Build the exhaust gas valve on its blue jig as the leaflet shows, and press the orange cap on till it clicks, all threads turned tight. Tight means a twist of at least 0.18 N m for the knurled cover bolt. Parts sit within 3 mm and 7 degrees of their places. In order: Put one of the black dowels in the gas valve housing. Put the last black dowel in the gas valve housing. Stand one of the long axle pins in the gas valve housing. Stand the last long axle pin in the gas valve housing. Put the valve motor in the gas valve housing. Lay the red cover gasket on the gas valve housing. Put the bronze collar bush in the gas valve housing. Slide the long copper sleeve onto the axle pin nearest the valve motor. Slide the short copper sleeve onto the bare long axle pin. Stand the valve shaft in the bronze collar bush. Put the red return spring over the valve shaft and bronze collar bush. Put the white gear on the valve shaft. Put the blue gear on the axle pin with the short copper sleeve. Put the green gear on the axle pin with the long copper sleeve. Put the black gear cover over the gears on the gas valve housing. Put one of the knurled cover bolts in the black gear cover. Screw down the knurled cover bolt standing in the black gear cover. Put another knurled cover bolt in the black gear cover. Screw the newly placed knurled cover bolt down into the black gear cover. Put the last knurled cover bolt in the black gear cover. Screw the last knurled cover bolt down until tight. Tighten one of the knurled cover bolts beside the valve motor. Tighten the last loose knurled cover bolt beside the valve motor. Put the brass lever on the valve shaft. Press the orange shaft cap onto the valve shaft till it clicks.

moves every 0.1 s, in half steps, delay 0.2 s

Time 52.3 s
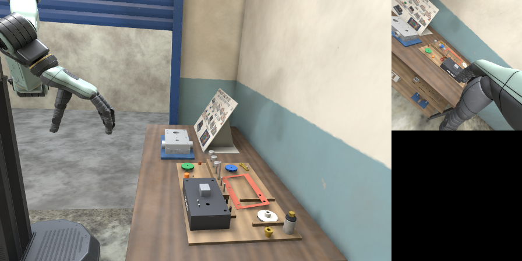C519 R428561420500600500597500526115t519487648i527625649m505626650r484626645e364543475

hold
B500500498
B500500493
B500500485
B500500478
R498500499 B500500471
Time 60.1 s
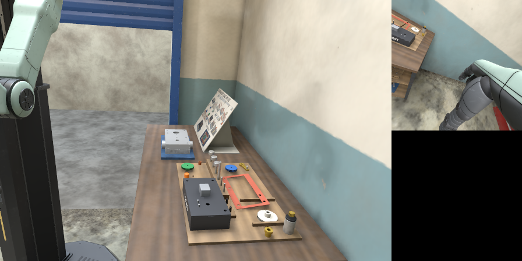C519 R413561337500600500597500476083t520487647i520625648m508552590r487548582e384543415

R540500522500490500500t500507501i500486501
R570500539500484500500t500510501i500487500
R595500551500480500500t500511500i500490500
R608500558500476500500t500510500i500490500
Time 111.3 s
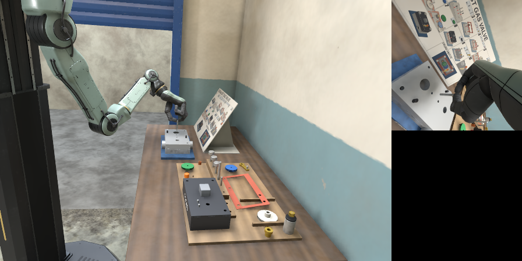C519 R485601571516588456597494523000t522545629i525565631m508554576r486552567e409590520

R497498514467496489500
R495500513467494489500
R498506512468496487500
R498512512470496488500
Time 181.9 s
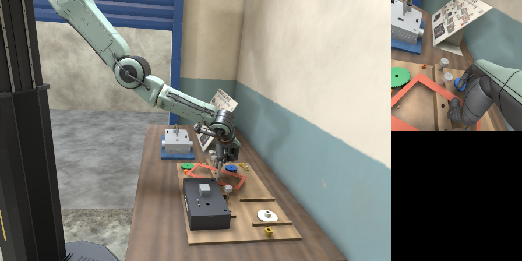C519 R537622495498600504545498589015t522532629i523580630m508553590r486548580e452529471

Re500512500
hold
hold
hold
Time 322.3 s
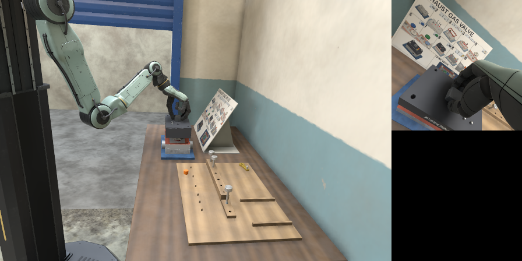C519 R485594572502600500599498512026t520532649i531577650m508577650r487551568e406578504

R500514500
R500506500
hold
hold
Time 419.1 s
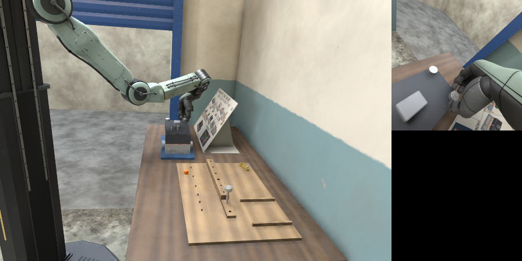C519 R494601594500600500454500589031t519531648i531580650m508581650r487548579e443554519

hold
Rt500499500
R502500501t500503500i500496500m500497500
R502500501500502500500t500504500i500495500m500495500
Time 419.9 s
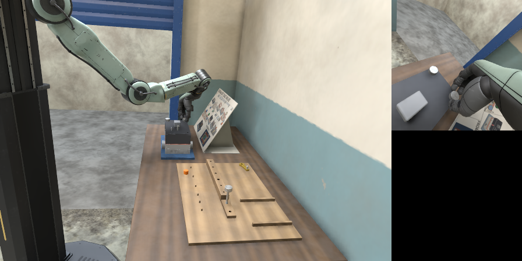C519 R494601594500600500455500589022t520535648i531575650m508576650r487548579e443554520

R500500500500504500500t500498500i499500500m500495500
R500500500500504500500t500503499i499497499m500499499
R500500500500524500500t501510497i499495498m500497498r500501498
R501500498500556500500t501513497i499493498m500496498r500500496
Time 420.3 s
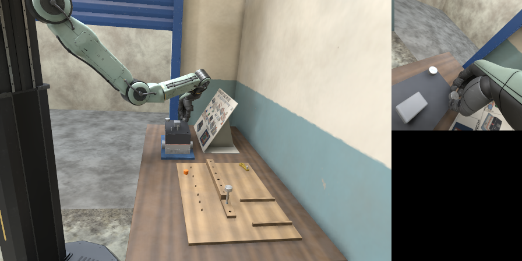C519 R494601594500600500457500590019t519534649i531573650m508572650r487548579e443555519

R498500499500574500500
R498500499500576500500t502513497i498493498m500496498r500500497
R498500499500574500500t503514496i498492497m500494497r500500497
R499500502501572498500t503515496i498491497r500500497
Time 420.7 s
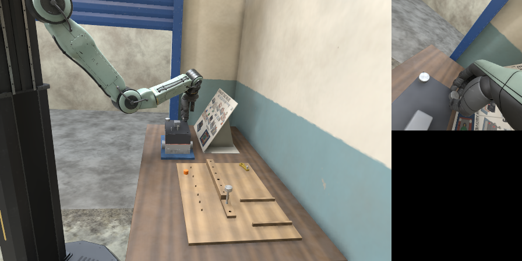C519 R494601594500600500498500600016t518537648i531572650m508572650r487548575e435563515

R499500502501570498500r500501497
R499500502498568499500r500501497
R499500502498568499500r500501497
R499500502498568499500
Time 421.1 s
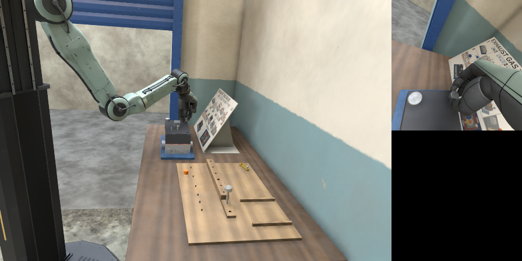C519 R494601594499600500550500586015t519537648i531572650m508572649r487549572e423570511

R499500502498568499500r500501498
R499500502498570499500
R499500502498572499500
R499500502498572499500t504515496r499502499
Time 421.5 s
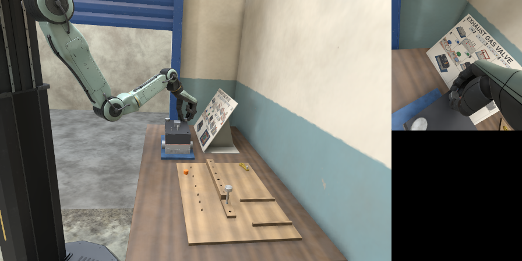C519 R494601594499600500587500550015t518537648i531572650m508571649r487550569e417572513

R499500502498574499500
R499500502498576499500
R501500503498578499500
R501500503499580502500
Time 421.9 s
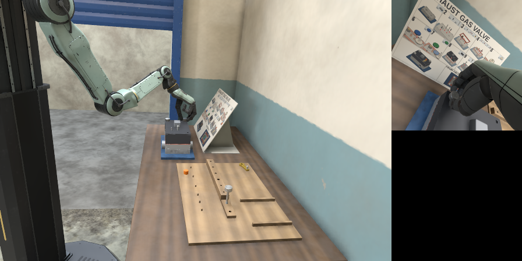C519 R494601594500600501600500496015t519537648i531572650m508571649r486552567e416569521

R501500503499578502500
R501500503497574501500
R501500503497570501500
R501500503499550502500
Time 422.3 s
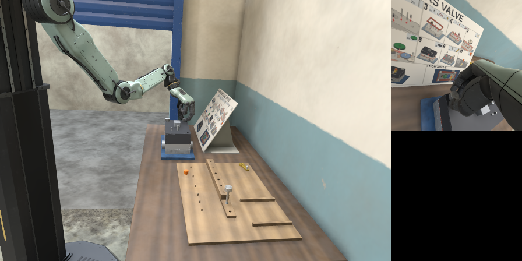C519 R494601594501600501581500441015t518537648i531571650m508571649r486552567e420559534

R502500501499522502500
hold
hold
Rt504511497i499494498m500496498
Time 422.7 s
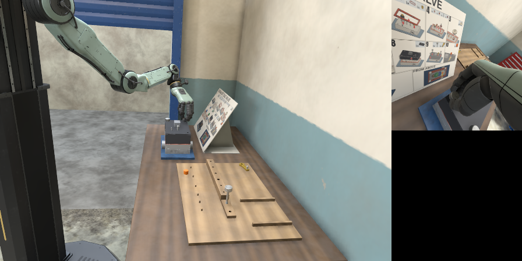C519 R494601594501600500560500420015t518537648i531571650m508572649r486552567e426549543

R501500503499496502500t501503499i500498499m500499499
R501500503499494502500t500499500i500501500m500501500
R500500500500488500500
R500500500500464500500t500499500i500501500m500501500
R499502502499442502500i500501500m500501500
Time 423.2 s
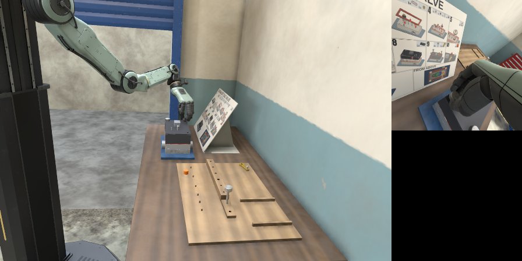C519 R494601594500600500561500421018t518536648i531572650m508573649r486552567e426549543

R498502499500432500500t500497500i500503500m500503500
R498500499500426500500t501495500i500507500m500507500r500498504
R498500499500422500500m500507500r500499506
R501500498500422500500t501499500m500504500r500499506
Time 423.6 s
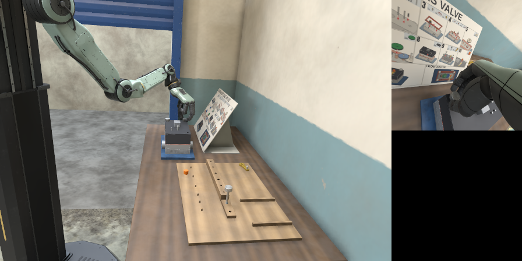C519 R494601594500600500586500449021t518534648i531574650m508575649r486552567e420559534

R501502498500422500500r501499506
R500502500502424501500r501498505
R498502499502426501500r500498505
R501500498503428499500r500499503
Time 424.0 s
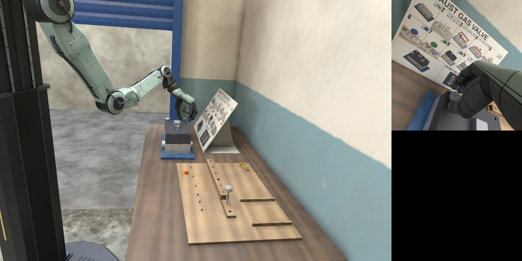C519 R494601594500600499600500506031t519531648i531580650m508581649r486550575e416568521

R501500498502430501500
R500500500502430501500
R500500500502432501500
R501502498501432503500
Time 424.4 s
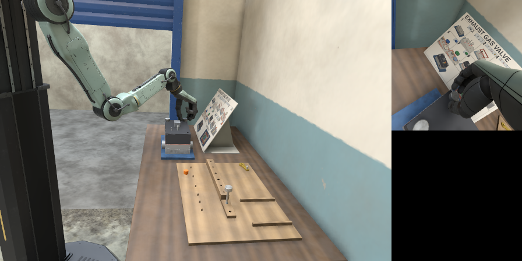C519 R494601594500600499582500558031t519531648i531580650m508581649r487548579e417572513

R502502501501432503500
R502500501501432503500
R500500500501428503500
R500500500501426503500
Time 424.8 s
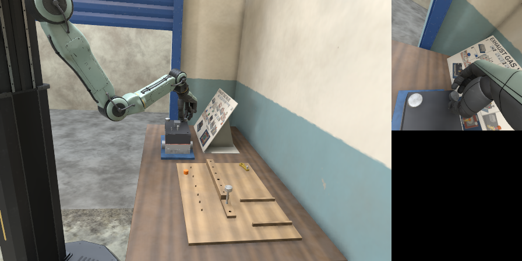C519 R494601594501600500542500591031t519531648i531580650m508581649r487548580e423570511

R501500498501426503500
R501500498499424502500
R500498500499426502500
R500496500501454503500
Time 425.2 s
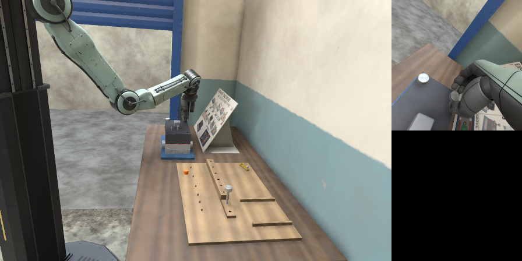C519 R494601594501600500488500599031t519531648i531580650m508581649r487548580e435563515

R500498500501484503500
hold
hold
R499500497t501501500i500498500
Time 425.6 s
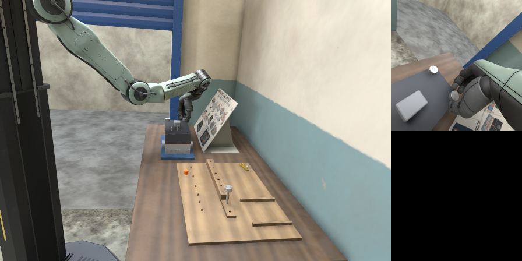C519 R494601594500600501454500589031t519531648i531580650m508581649r487548580e443554519

Rt501504500i500495500m500496500
R500500500497502501500
Rt500503500i500495500m500496500
R498498499500502500500t500503500i500495500m500496500
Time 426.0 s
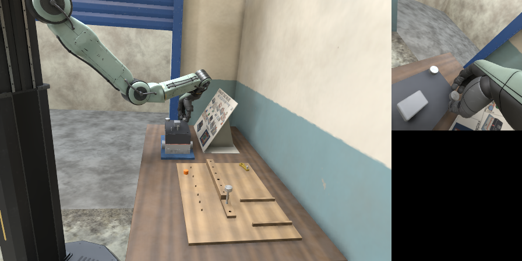C519 R494601594500600500454500589028t519532648i531578650m508580649r487548580e443554519

R498500499t500503500i500495500m500496500
R500500500500504500500t500499501i500497500m500496501
R500500500500510500500t500498500i500500499m500496500
R500502500500536500500t500502500i499498500m500500499
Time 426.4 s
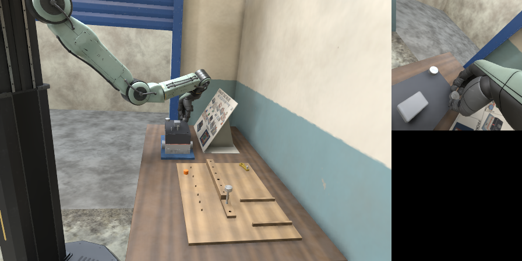C519 R494601594500600500456500590019t519536648i531573650m508575649r487548580e443555519

R501502498500566500500t501508498i499495499m500498498r500500499
R499500497501576498500t501514497i499492498m500496498r500500496
R498500499501576498500t502517495i498490496m500493497
R500500500500574500500r500500496
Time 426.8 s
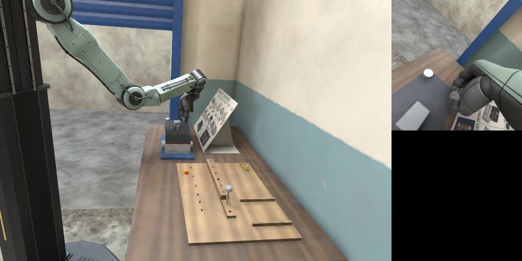C519 R494601594499600499482500598018t519536649i531572651m508573649r487548579e437561516

R500500500500572500500i498489497m499492498r500500497
R500498500499570497500t503515496r500500497
R500498500499568497500r500501497
R500500500500568500500
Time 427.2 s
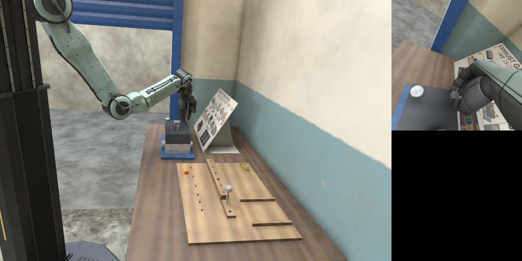C519 R494601594499600500537500593016t518537648i531572650m508572649r487549574e425569511

R498500499500568500500t503516495m500495497r500501497
R498500499498568499500
R498500499498570499500r500501497
R500500500498572499500
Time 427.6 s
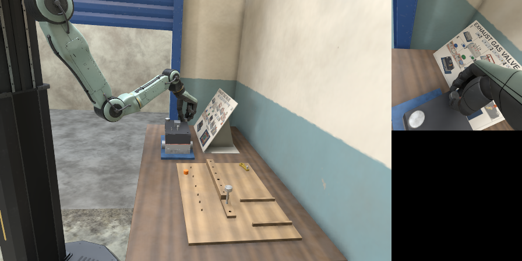C519 R494601594499600501579500562015t519537648i532571651m507571649r487550571e417572512

R500500500498574499500
R500500500498574499500i497489496r500501499
R499500502497576501500
R500498500499578502500
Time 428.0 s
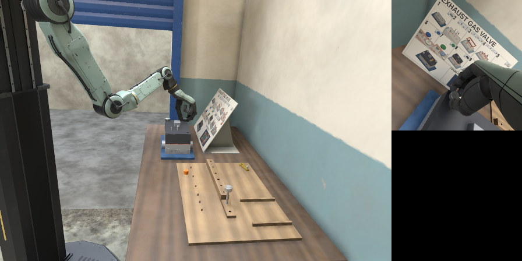C519 R494601594500600501599500512015t519537648i532571651m507571649r487551568e415570519

R500498500499578502500
R500498500497576501500
R500498500497572501500
R500498500500564500500
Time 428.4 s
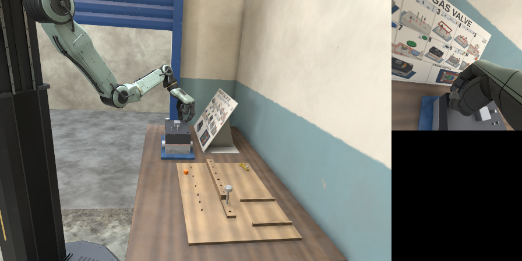C519 R494601594500600501589500454015t518537648i531571650m507571649r487551567e419561532

R498498499500538500500
R498498499499514502500
hold
hold
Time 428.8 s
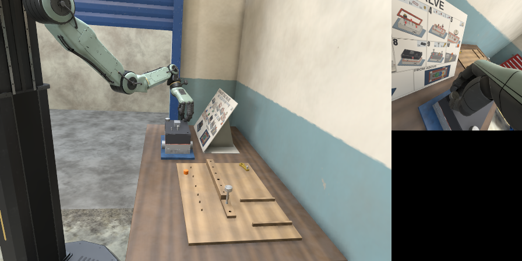C519 R494601594501600500561500420015t518537648i531571650m507571649r487551567e426549543

R500498500500498500500t503512497i498491497m500496499
R500498500500496500500t501504499i499497499m500499500
R500498500500494500500t500499500i500501500m500501500
R500500500502488501500
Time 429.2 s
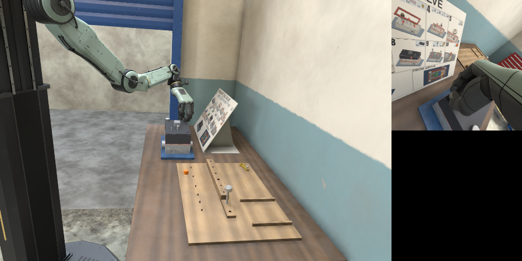C519 R494601594500600499560500420015t519537648i531571651m507571649r487551567e426548544

R500500500502466501500t500499500i500501500m500501500
R498500499500442500500m500501500
R498500499500430500500t500497500i500503500m500503500
R498500499501426498500t500494500i500507499m500507500r500499503
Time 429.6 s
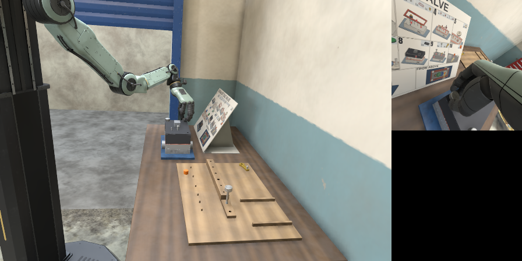C519 R494601594499600500570500429019t519535648i531573651m507573649r487551567e424552540

R500500500501422498500t501496500i499508499m501507500r500499506
R501502498500422500500t501499500i499505499m501504500r500499507
R501502498502422501500r500499507
R500500500502424501500t500501500r500499506
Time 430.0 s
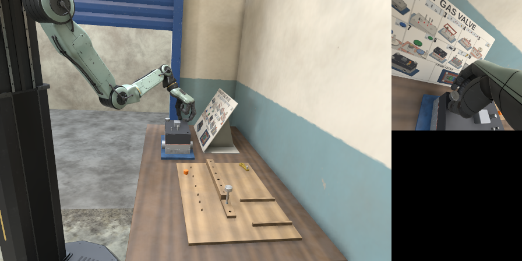C519 R494601594500600499597500477030t519530649i531579650m508579649r487550570e417565528

R501500498503428499500r500499504
R501502498503432499500
R501502498502432501500r500499501
R500500500502432501500
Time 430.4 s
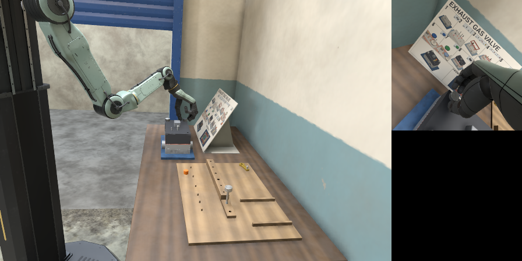C519 R494601594500600499594500534031t519531649i530581649m508581649r487549578e416571516

R500500500502432501500
R501500498501432503500
R503500499501432503500
R502500501501432503500
